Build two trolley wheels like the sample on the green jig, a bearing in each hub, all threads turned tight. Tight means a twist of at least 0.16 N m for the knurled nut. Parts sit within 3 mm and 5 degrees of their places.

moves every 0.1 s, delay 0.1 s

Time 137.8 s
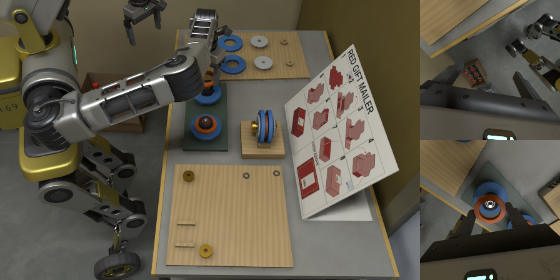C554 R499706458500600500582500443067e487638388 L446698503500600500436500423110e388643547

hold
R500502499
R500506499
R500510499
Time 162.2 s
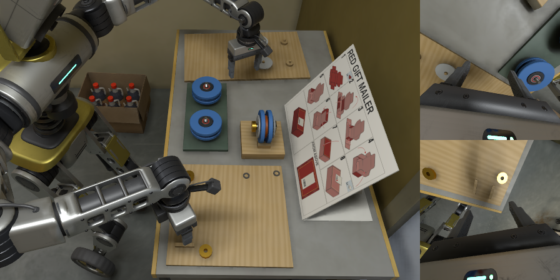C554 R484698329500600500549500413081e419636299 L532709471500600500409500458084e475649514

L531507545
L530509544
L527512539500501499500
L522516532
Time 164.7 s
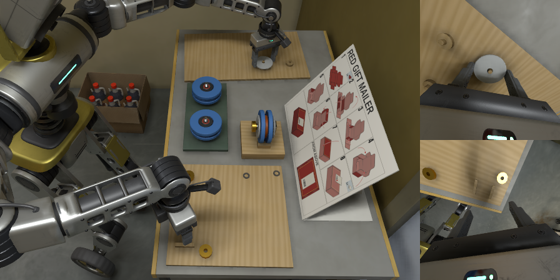C554 R484698329500600500549500413081e419636299 L552726501500600500409500459068e481657506

hold
L500500500500500500493
L500500500500500500504
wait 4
L500494500
L499486500e499490503
L493476496
L485471492
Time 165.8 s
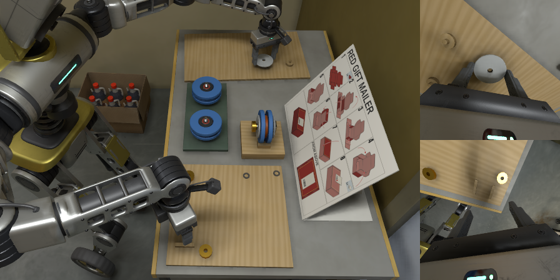C554 R484698329500600500549500413081e419636299 L551722501500600500409500459068e481655507

L472474484
L460481477
L454487473
L453490472
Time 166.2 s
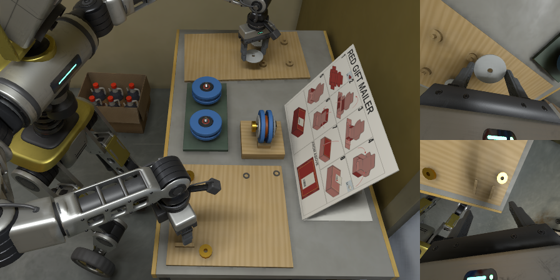C554 R484698329500600500549500413081e419636299 L538712493501600500409501459068e472651517

L453492472
L453493472
L453493473
L454493474
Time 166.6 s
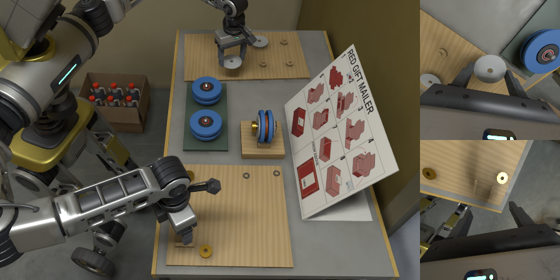C554 R484698329500600500549500413081e419636299 L518708481501600500409501459068e462651526

L459494476
L465495479
L473496483
L479497487
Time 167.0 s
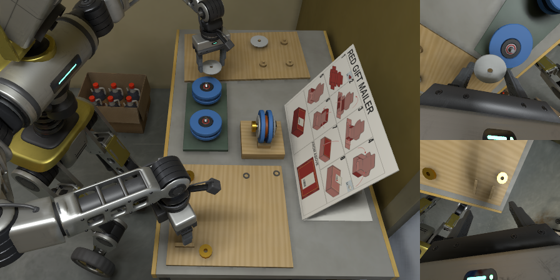C554 R484698329500600500549500413081e419636299 L501706471501600500409501459068e458652529

L485498491
L489499494
L494499496
L496500498
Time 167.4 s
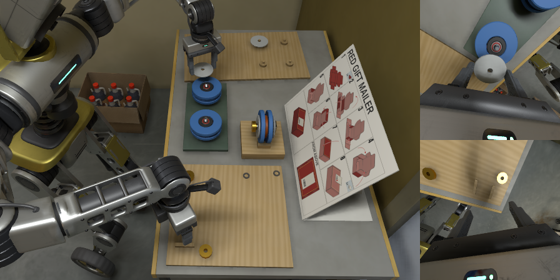C554 R484698329500600500549500413081e419636299 L495705468500600500409500459068e457652529

L498500499
hold
hold
L502500497
L504500493
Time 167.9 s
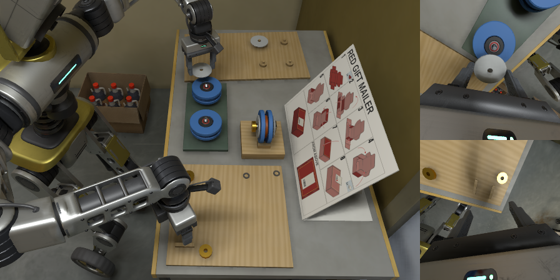C554 R484698329500600500549500413081e419636299 L495705467500600500409500459068e457652529

L506501486
L508502481
L508504481e518494486
L507506484
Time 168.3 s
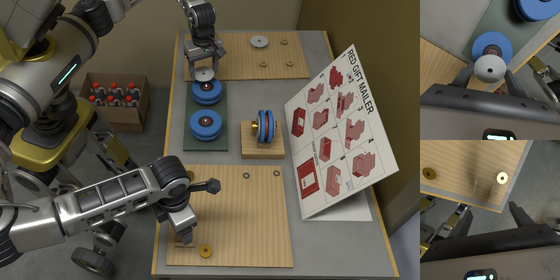C554 R484698329500600500549500413081e419636299 L497705462500600500409500459068e462651525

L504507490
L502508496500499500500
L501508500500493500500
L500508500500487500500
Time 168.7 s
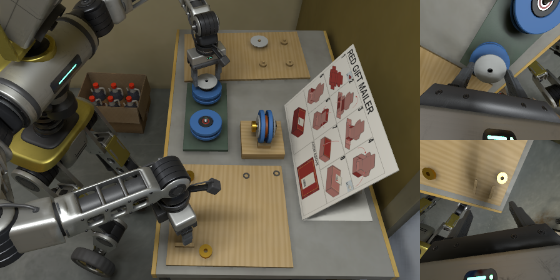C554 R484698329500600500549500413081e419636299 L499708457500600500409500458068e467650522

L500508500500483500500
L500509500500483500500
L500508500500489500500
L500507500
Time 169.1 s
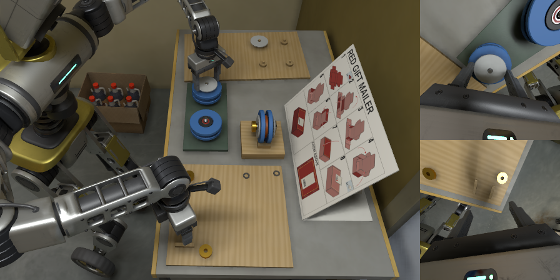C554 R484698329500600500549500413081e419636299 L499712457500600500420500439068e467651522

hold
hold
hold
L500503500500500500516
hold
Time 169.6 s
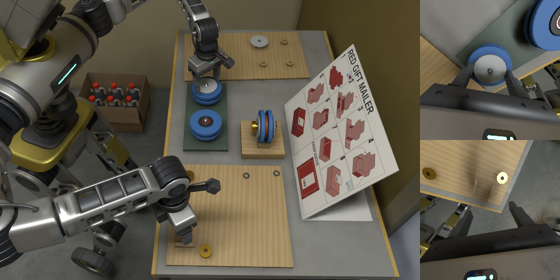C554 R484698329500600500549500413081e419636299 L499713457500600500423500437068e467651522

hold
hold
L500497500
L500490500
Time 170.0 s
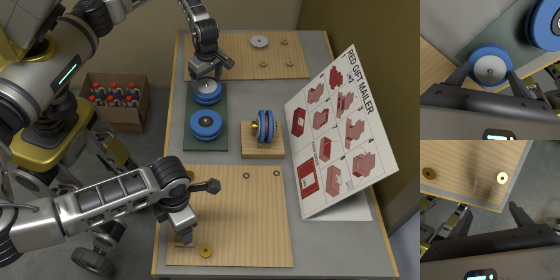C554 R484698329500600500549500413081e419636299 L499714457500600500423500436084e467651522

L505483507499498499500
L513479518499494499500
L521483530498491498500
L528494539498489498500
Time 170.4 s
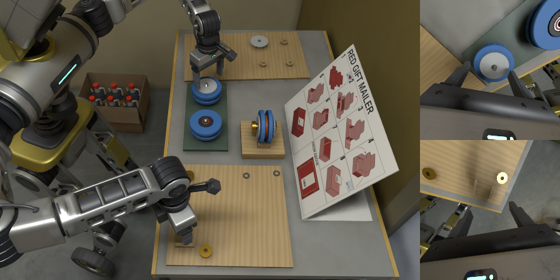C554 R484698329500600500549500413081e419636299 L502707461501600499425500433084e465650524

L532501545498488498500
L533505546498488497500
L533505546498488497500
L533505546498488497500
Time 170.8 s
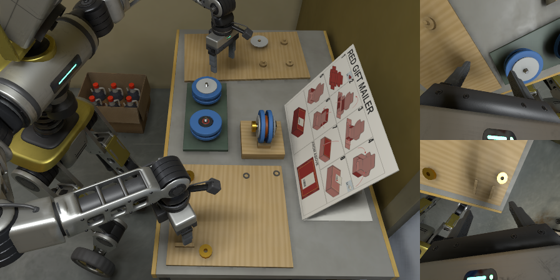C554 R484698329500600500549500413081e419636299 L514707479504600496438500422084e457652529

L533505545498489496500
L533505545499489496500
L533505545499488496500
L533505545499488497500e510497494
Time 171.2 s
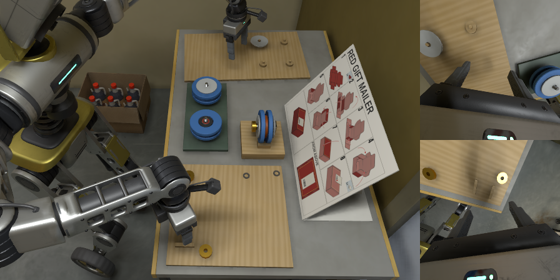C554 R484698329500600500549500413081e419636299 L528709499510599494452500412084e456653529

Re499498500 L533505545499488496500e514496491
L533506544499489496500
L531508542500489496500
L528513537500490497500
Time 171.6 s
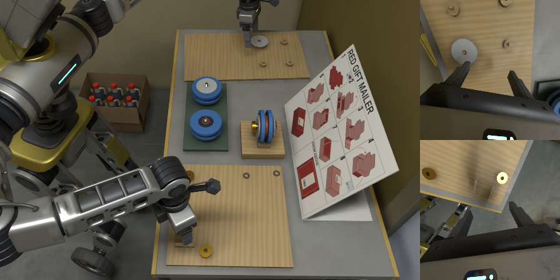C554 R484698329500600500549500413081e419636299 L542711519516599494468499405084e462652526

L521516527500492497500
L512516514500494498500
L505512505500496498500
hold
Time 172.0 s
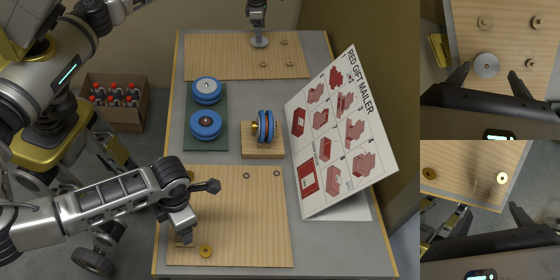C554 R484698329500600500549500413081e419635299 L551717531519598496480500402084e470654520

hold
hold
L501503500
L501507501
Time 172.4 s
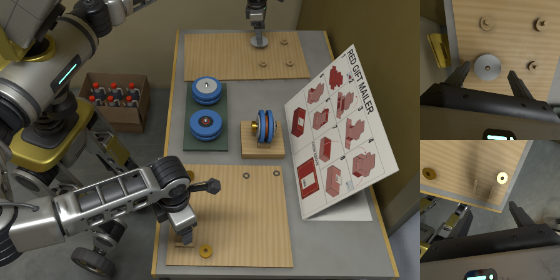C554 R484698329500600500549500413081e419636299 L551718531521598496482500402084e470654520

L501512502
L501515502
L501513500
L500509500
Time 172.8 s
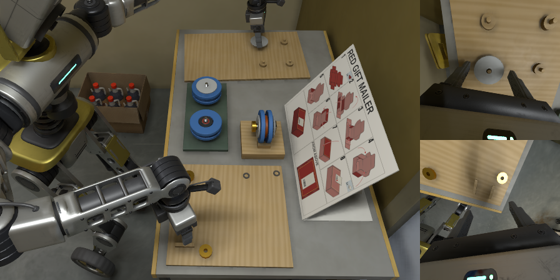C554 R484698329500600500549500413081e419636299 L551724532521598496482500402084e471656518

L500504500
hold
hold
L500500500500500500479
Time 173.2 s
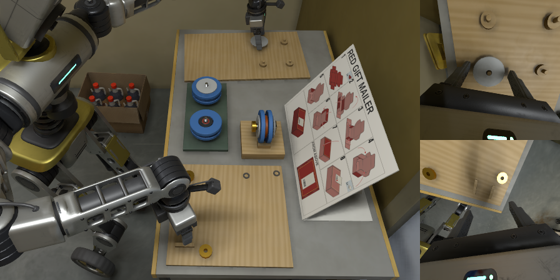C554 R484698329500600500549500413081e419636299 L552725532521598496482500402084e471657518

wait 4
L500500500500500500495
hold
hold
L500494500
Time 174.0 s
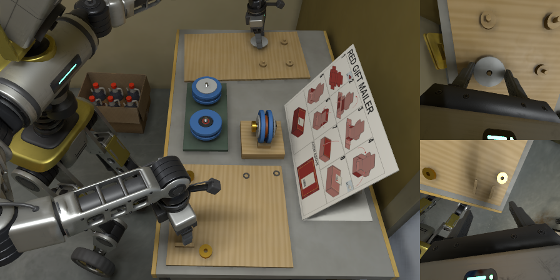C554 R484698329500600500549500413081e419636299 L552725532521598496482500402067e471657518

L499486499
L496475494
L493468487
L485471474
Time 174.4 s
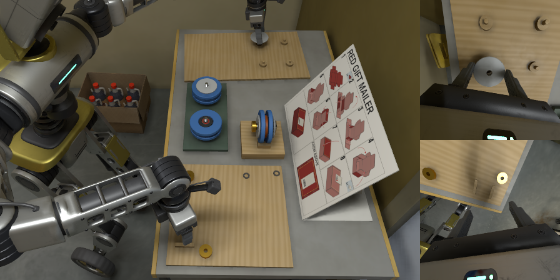C554 R484698329500600500549500413081e419636299 L551718530521598496482500402067e469655520

L477478461
L473485454
L472490453
L472493452
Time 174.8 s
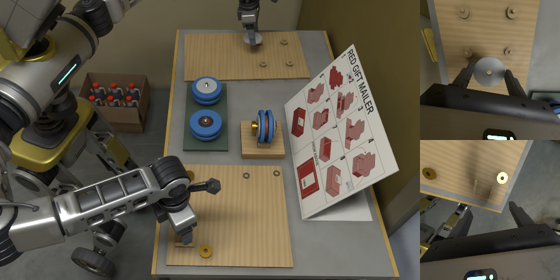C554 R484698329500600500549500413081e419636299 L541709513521598497482501402067e459652527

L472495451
L472497451
L472498451
L472499452
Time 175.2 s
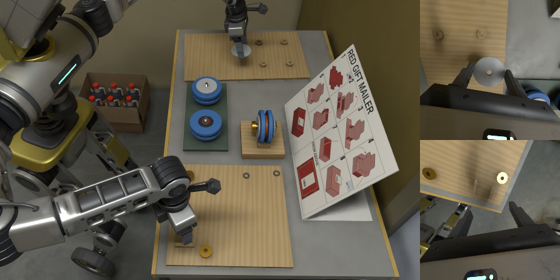C554 R484698329500600500549500413081e419636299 L529707493521598497482501402067e455652530

L471499452
Re500500500 L472499452e511495493
L472499451e515493490
L473498451
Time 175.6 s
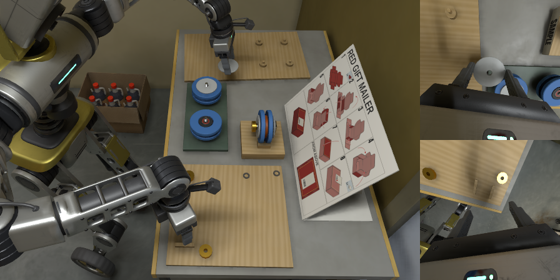C554 R484698329500600500549500413081e419635299 L517706472521598497482500402067e457652529

L472498452
L472498452
L472499452
L472499453e530492469
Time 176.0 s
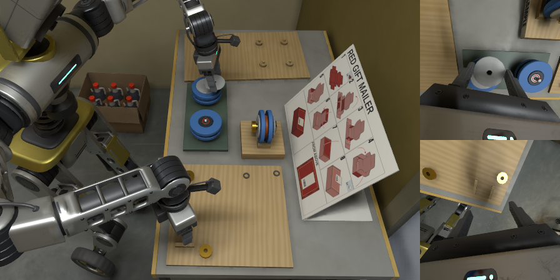C554 R484698329500600500549500413081e419636299 L505705451521598496481500402067e467649522

L473499454e530490465
L476498459e526490466
L479498465
L484499472
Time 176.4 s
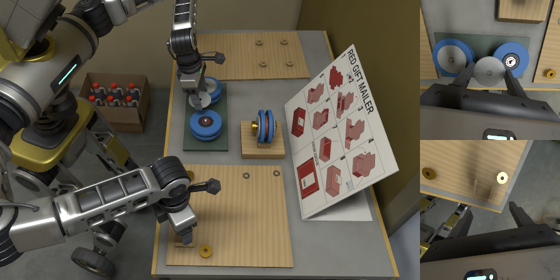C554 R484698329500600500549500413081e419636299 L494705432521598497482501402067e479645508

L488499478
L491499484
L493500489
L496500493
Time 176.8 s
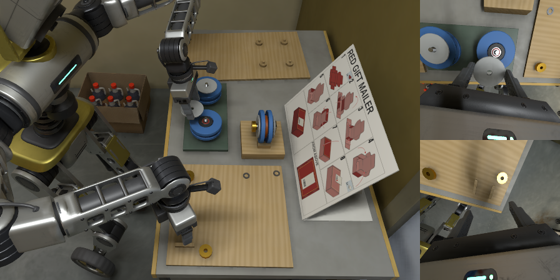C554 R484698329500600500549500413081e419636299 L489704424521598496482500402067e485644498

L498500496
hold
hold
hold
L503500500
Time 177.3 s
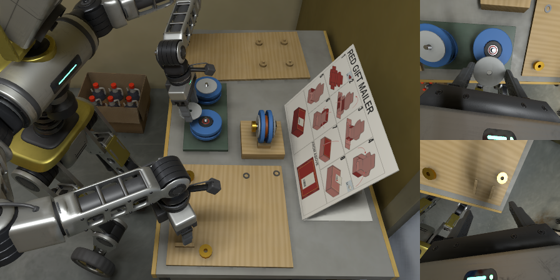C554 R484698329500600500549500413081e419636299 L489704422521598496482500402067e486644495

L507500499
L512501498
L517502496
L520502496
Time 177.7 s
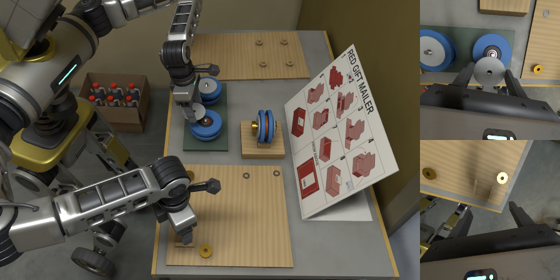C554 R484698329500600500549500413081e419636299 L492705421520598496481500402067e487644495

L521503496
L516505497
L509507498
L504507499500502500500
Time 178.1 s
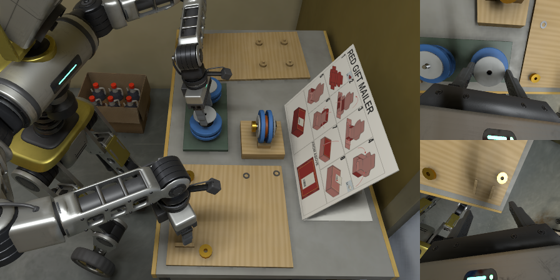C554 R484698329500600500549500413081e419636299 L500707420520598496482500402067e487645494

L501506499500504500500
L500506500500509500500
L499507500500514500500e498499505
L499508499500516500500
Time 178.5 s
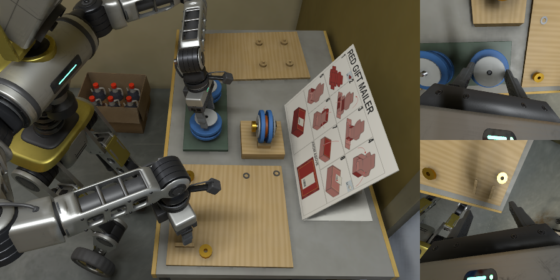C554 R484698329500600500549500413081e419636299 L500709420520598494472500404067e487647494

L500508499500514500500
L500508500500508500500
L500506500
hold
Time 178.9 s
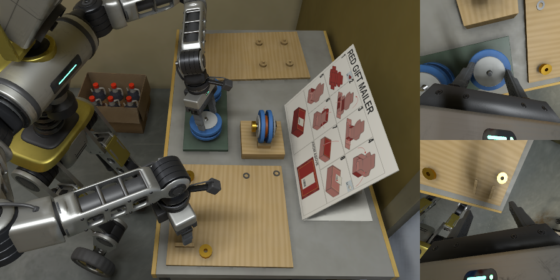C554 R484698329500600500549500413081e419636299 L500712419519598491457500410067e487647496

hold
L500503500500500500516
hold
L500503500
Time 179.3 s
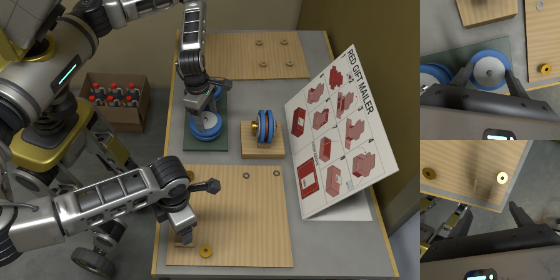C554 R484698329500600500549500413081e419636299 L500713419519598491456500410083e487648496

hold
L500499500
L500494500
L500487500
L500476500
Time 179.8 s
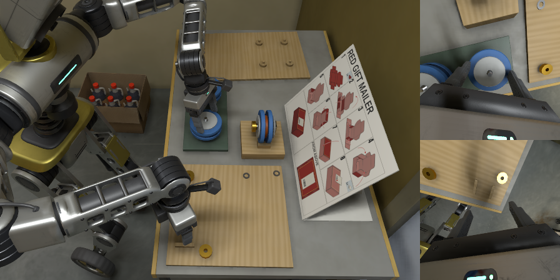C554 R484698329500600500549500413081e419636299 L500712419519598491456500410083e487648496

L500469500
L500473500
L500482500
L500491500
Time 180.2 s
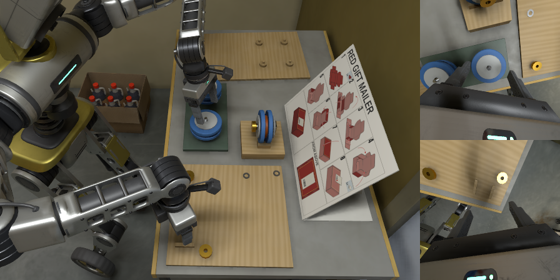C554 R484698329500600500549500413081e419636299 L500701419519598491456500410083e486643496

hold
hold
hold
B500500503
B500500512
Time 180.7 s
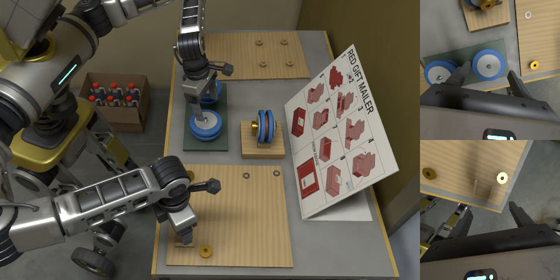C554 R484698329500600500549500413081e419636299 L500699419519598491457500410083e486642496

B500500526
R501500501 L500500501 B500500540
B500500551
L500500501 B500500561
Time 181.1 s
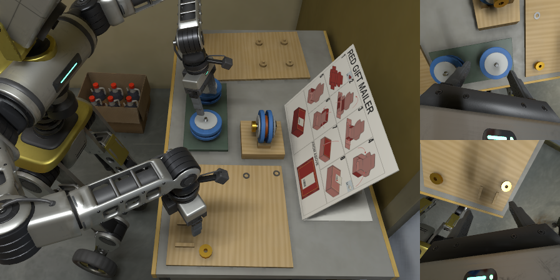C554 R490698335500600500555500416081e427636301 L500699427520598492463500407083e480642503

R500500501 L500500501 B500500569
B500500574
B500500575
B500500575
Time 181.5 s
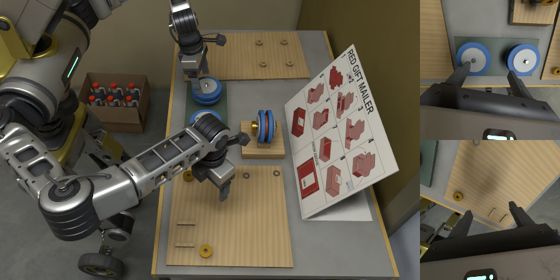C554 R504698358500600500571500429081e449636311 L495699450521598496482500402083e461642520

R500500500 B500500573
B500500567
B500500559
R500500499 B500500549
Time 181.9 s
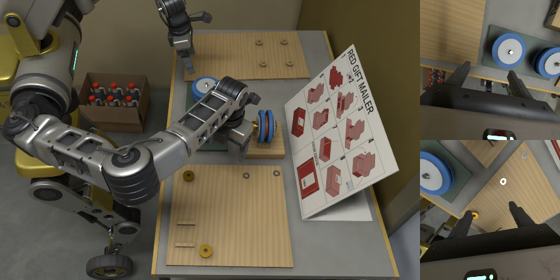C554 R514698384500600500584500446081e471636327 L486699472521598501504500400083e437642533

B500500537
R500500499 B500500524
L501500499 B500500511
R500500498
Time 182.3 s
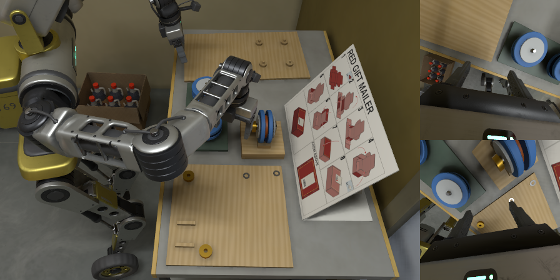C554 R517698399500600500590500456081e481636337 L479699483521598503515500401083e423642538

hold
L500500499
hold
L500500500
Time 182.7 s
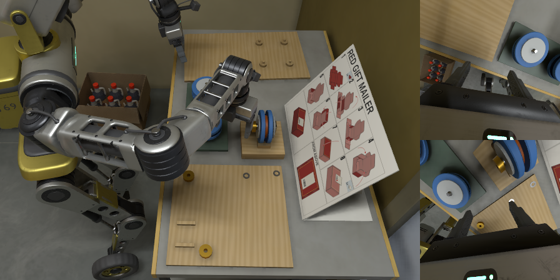C554 R517698399500600500590500457081e481636337 L479699483521598503516500401083e423642538

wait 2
R502503496500503500460 L498499505500502501500
R505507491500507500460 L496498512500505502500
R509511486500512500464 L492496522499508503500
R511514482500516500500 L488494531499512505500
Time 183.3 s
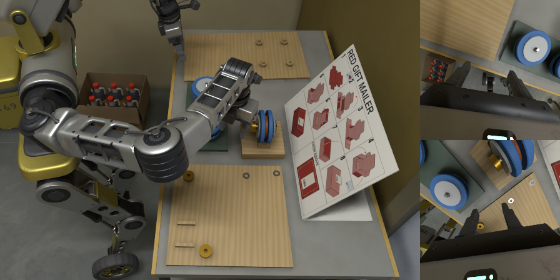C554 R518699397500600500588500452041e480636336 L478699485520598503512500401083e421643539

R512516480500518500500 L486492538500515506500
R512516479500518500500 L485492541501516507500
R512516480500518500500 L485493543501516507500
R512517481500518500500 L485494542501516507500
